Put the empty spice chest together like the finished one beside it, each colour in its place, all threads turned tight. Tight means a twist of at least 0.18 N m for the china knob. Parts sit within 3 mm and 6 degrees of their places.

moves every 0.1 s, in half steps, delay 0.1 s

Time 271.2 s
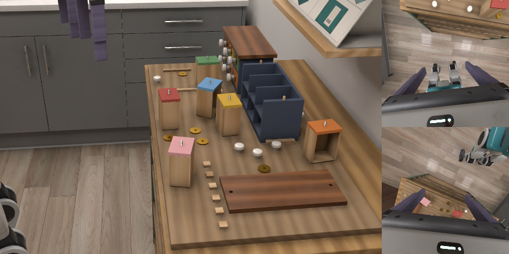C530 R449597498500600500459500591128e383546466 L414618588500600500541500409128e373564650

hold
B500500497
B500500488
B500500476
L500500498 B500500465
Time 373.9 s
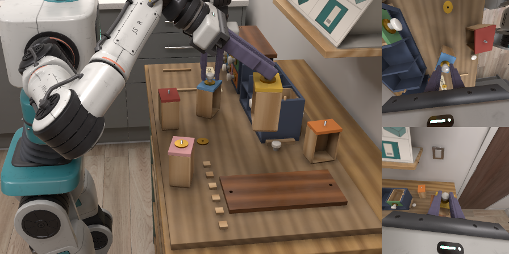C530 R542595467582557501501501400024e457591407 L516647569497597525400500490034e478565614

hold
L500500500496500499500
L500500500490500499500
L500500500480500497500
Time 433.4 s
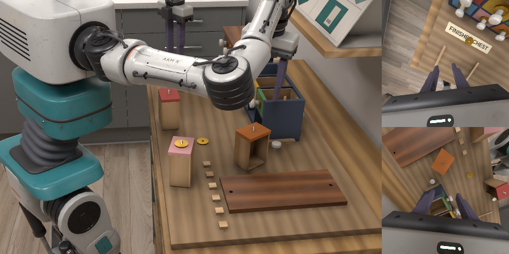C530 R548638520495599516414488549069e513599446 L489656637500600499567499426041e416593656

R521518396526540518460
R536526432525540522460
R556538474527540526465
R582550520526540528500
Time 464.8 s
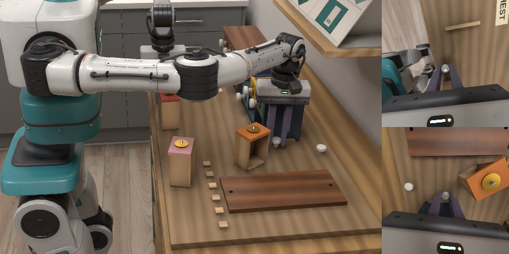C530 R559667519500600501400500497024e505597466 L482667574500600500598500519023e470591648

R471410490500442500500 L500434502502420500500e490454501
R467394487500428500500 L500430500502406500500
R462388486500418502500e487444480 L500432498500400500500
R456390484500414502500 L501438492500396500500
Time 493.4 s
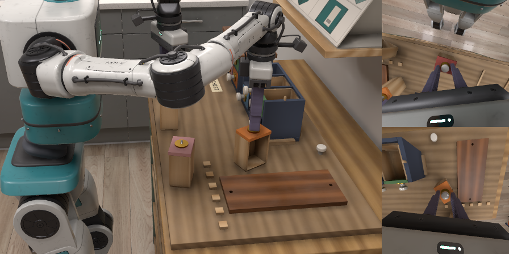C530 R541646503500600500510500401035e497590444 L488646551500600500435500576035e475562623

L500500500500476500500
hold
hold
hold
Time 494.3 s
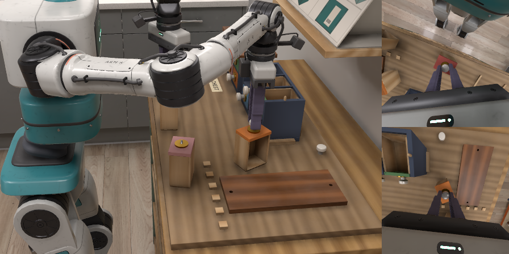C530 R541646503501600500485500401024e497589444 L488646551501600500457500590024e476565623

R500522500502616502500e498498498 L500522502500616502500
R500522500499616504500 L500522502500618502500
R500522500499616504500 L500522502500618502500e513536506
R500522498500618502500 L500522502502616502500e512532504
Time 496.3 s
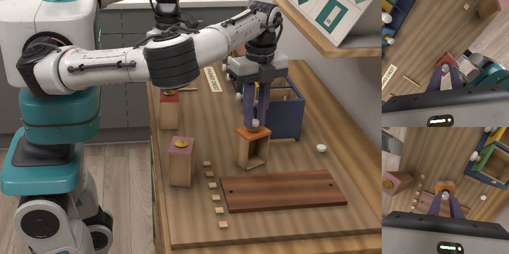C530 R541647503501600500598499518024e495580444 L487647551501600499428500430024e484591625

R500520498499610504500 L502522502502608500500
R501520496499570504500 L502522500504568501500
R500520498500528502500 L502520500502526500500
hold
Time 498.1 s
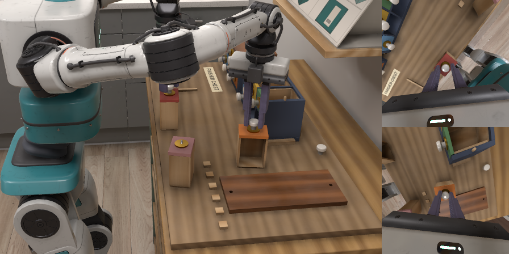C530 R541647503501600501594499466023e494578444 L487646551501600501454501411035e484588625

L502500498498438502500
hold
L502502500500498500500
hold
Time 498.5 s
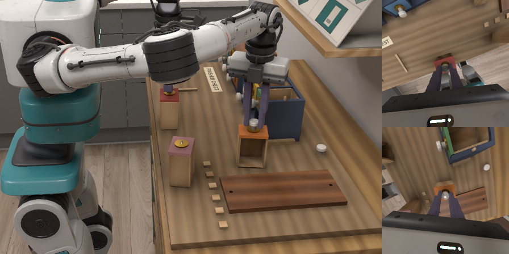C530 R541647503501600501594499466023e494578444 L487646551500600500490500400024e483587625

hold
hold
hold
L504512501500544500500
L504522501502590500500e504520501
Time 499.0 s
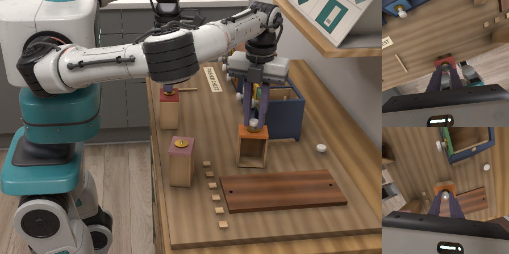C530 R541647503501600501594499466023e494578444 L487646551501600500477500403023e484588625

L502522502502606500500e504522499
L502522502502608502500e504524501
L502522502502610502500e504526499
L502522502502602502500e504526499
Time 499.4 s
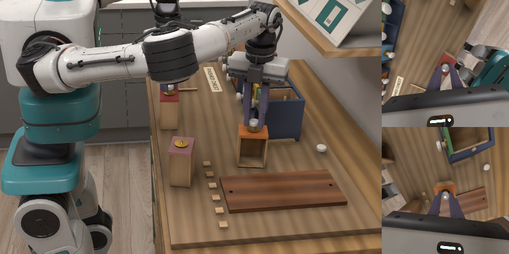C530 R541647503501600501594499466023e494578444 L487646551501600499414500450023e484591625

L502522500502562502500e502516498
L502522500502522502500e502512498
hold
hold
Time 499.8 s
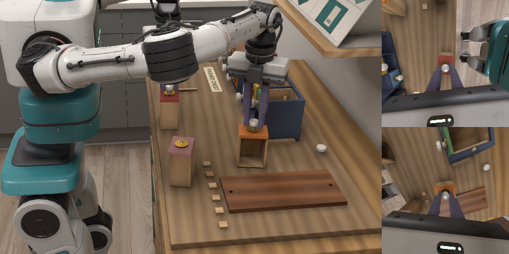C530 R541647503501600501594499466023e494578444 L488646551501600500403500475023e484592625

hold
L502514502
L500506502502502502511
hold
L500506500
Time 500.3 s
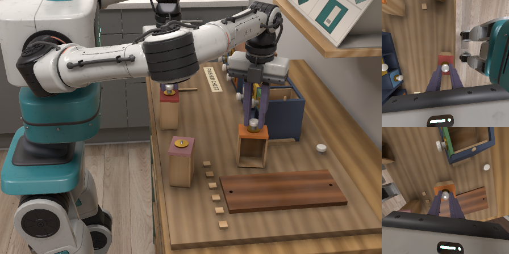C530 R541647503501600501594499466023e494578444 L487646551500600500403500476023e484592625

hold
hold
hold
L502500498500492500500
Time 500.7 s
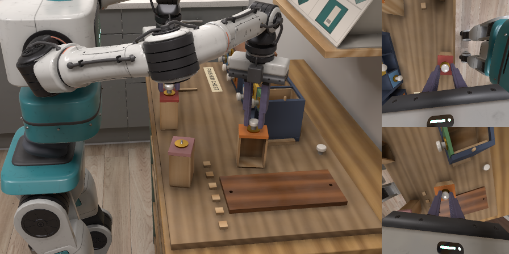C530 R541647503501600501594499466023e494578444 L487647551500600500403500476034e485592625

L504498501500454500500
L504498501500414500500
L502500498500396500500
L502500498500394500500e496480501
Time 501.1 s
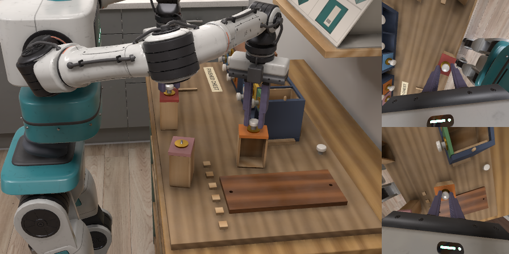C530 R541647503501600501594499466023e494578444 L487646551500600500429500429034e484590625

L502500498500394500500
L502500500500392500500
L502502500500392500500
L502502500500394500500e493478503
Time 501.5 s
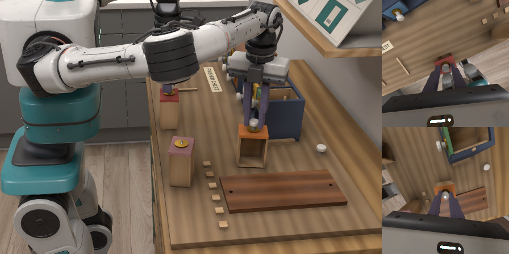C530 R541647503501600501594499466023e494578444 L487646551500600501503501400034e483586625

L502502498498394500500
L502500498498394500500
L502500498500394500500
L504502501500400502465e492476499
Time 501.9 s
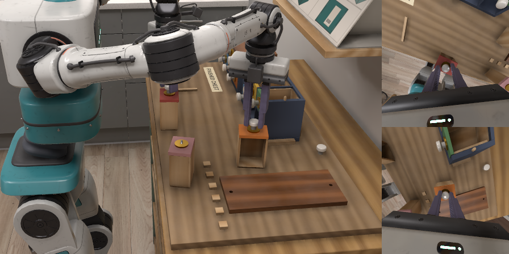C530 R541647503501600501594499466023e494578444 L487646551501600500575500433034e482581625

L502502500500438502500
L502500500500478500500
hold
L502502498
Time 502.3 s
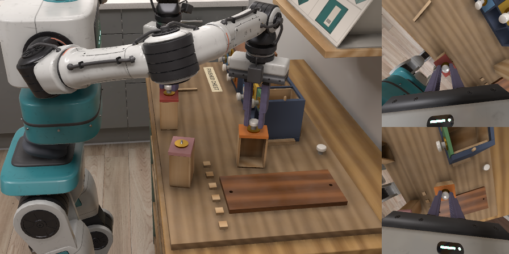C530 R541647503501600501594499466023e494579444 L487646551500600500590500457023e481579626

hold
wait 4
L504504501
hold
hold
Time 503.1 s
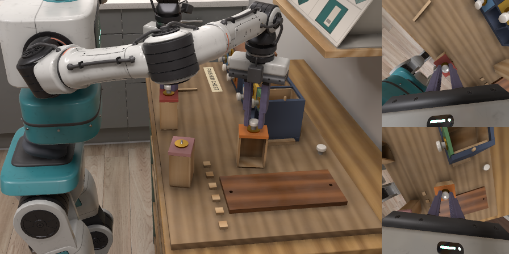C530 R541647503501600501594499466023e494579444 L487646551500600500590500457023e481579625

hold
L504514501500546500500
L504522501500590500500
L502524500500606500500
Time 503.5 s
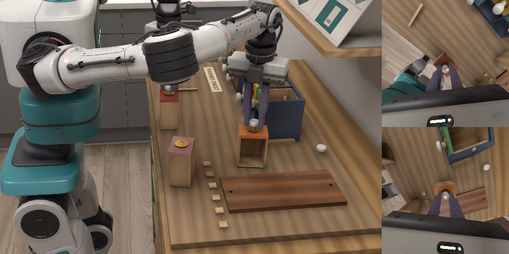C530 R541647503501600501594499466023e494578444 L488646551500600500571500430023e482581626

L502524500500608500500
L502524502502610502500
L500524502502610502500e506526499
L500524502504608503500e506522499
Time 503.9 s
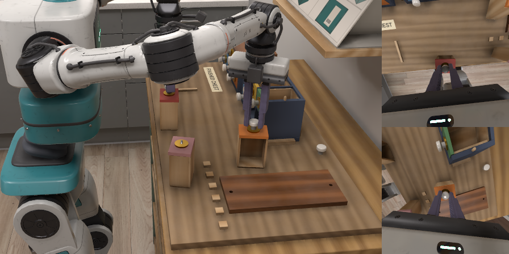C530 R541647503501600501594499466023e494578444 L488647550501600499498499400023e483586626

L499524504504608501500e507524497
L501524504502608500500e504524499
L501522504502608502500
L501522504504608503500
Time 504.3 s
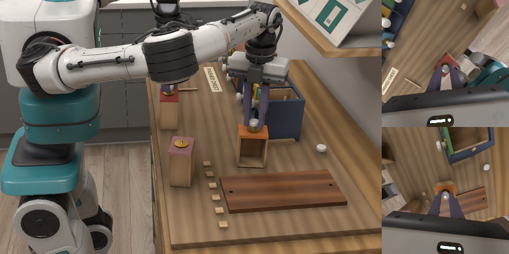C530 R541647503501600501594499466023e494579444 L488647550501600499426500433023e484589626

L501522504504602501500
L501522506504564501500
hold
hold
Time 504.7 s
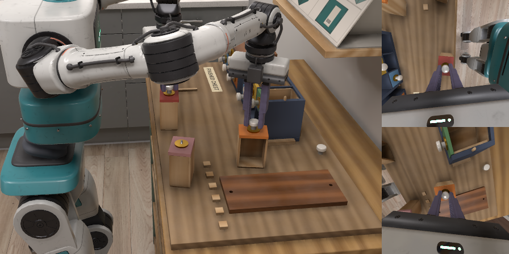C530 R541647503501600501594499466023e494579444 L488647550501600499403500475023e484591625

L503522507502502500500
hold
hold
L503514507
L501508506502500502512
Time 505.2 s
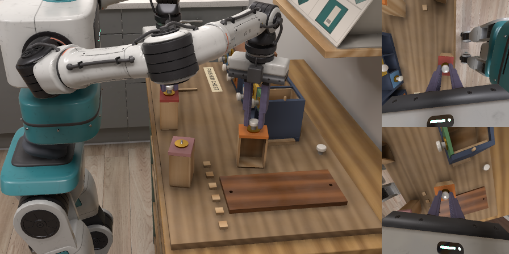C530 R541647503501600501594499466023e494579444 L488647550501600499403501475023e484591625

L501506504
hold
L504504501502500500500
L504500501502494500500
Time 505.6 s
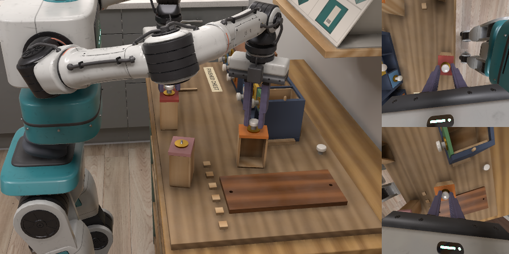C530 R541647503501600501594499466023e494579444 L488647551500600500403500475035e484591625

L502498500500456500500
L502498500500414500500
L502500500500396500500e496478501
L502500498500394500500
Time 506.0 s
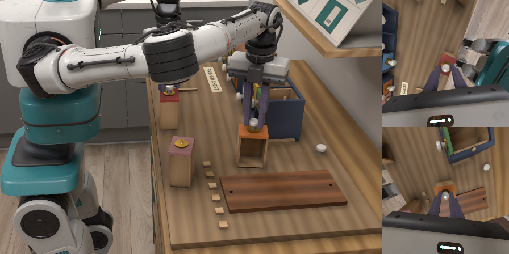C530 R541647503501600501594499466023e494578444 L488647551500600500429500429035e484588625

L502502498500394500500
L502502500500392502500
L502502500500392502500e493478503
L504502499500394500500
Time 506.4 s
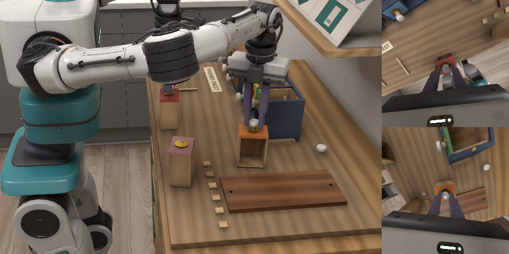C530 R541647503501600501594499466023e494578444 L488647551500600500503500400035e483584625

L502500500500394500500
L502500500500394500500
L502502500500392500500
L502502498500400500465e492474501
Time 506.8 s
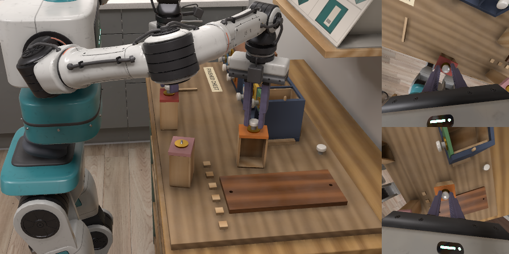C530 R541647503501600501594499466023e494578444 L488647551500600500575500434035e482580626

L502502498500438500500
L502500498
hold
hold
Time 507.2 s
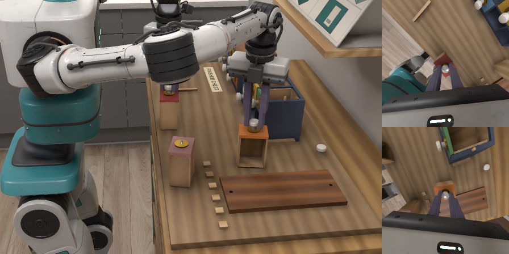C530 R541647503501600501594499466023e494578444 L488647551500600500590500456023e481577625

hold
L502512500500546500500
L502520500500590500500
L502522500500606500500
L502522500502610502500
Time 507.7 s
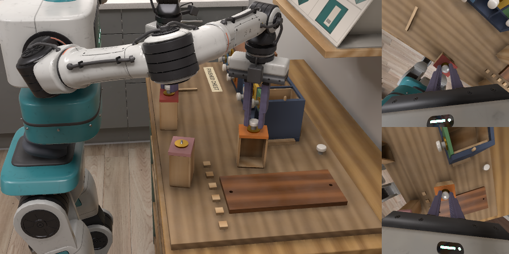C530 R541647503501600501594499466023e494578444 L488647551501600500564499423024e482581626

L502520502502610502500
L500520502502610502500e506524499
L500518502502612500500e504518499
L502516502502612500500
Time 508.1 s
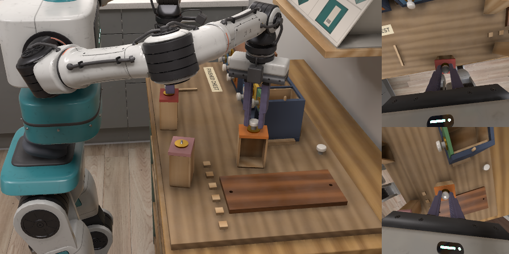C530 R541647503501600501594499466023e494578444 L488647551500600499489499401024e483585626

L502516502502612500500
L502516502502612500500
L502516502504610501500
L504516503504602501500
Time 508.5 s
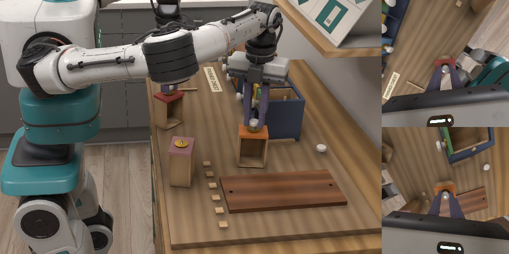C530 R541647503501600501594499466023e494579444 L488647551500600499420499440023e484590625

L504516503502566500500
L501516504502526498500
hold
L502516502502504500500
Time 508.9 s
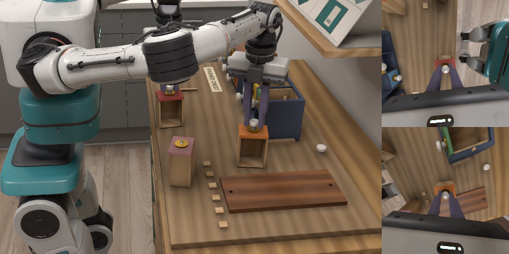C530 R541647503501600501594499466023e494579444 L488647551501600500403500474024e484591625

hold
hold
R501518496 L502504502
R501516496 L502496502502496502500
L502494502502468500500e498484502
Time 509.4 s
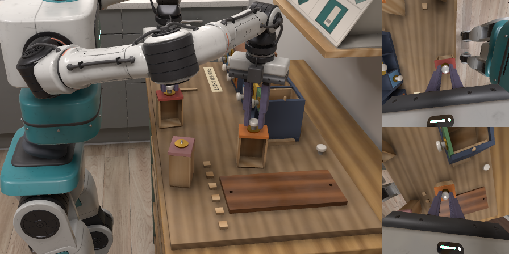C530 R541647503501600501594499466023e494579444 L488647551500600500404500474023e484591625

R501514496 L502496498500436500500
R500512498 L502498498500422500500
R500510498 L502500500500420500500
L502500500500422500500
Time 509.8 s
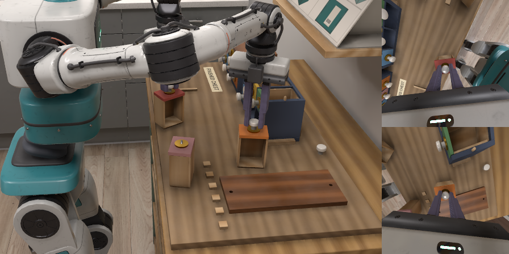C530 R541647503501600500594499466023e494578444 L488647551500600500431500428023e484588625

R500508498 L500500500500422500500e495482503
R500506498 L502500500500420500500
L502500500500420500500
R498504498 L500500500500420500500
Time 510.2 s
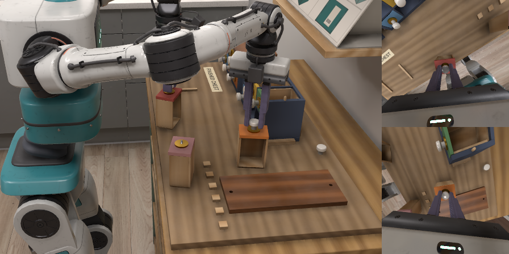C530 R541647503501600500594500466023e494578444 L488646551500600501484501401023e483584625

R498502498 L500502500500420500500
R500500498 L500504498498420500500e494482501
R500500498500500502512 L500504498498426500511
L500504500500454500500
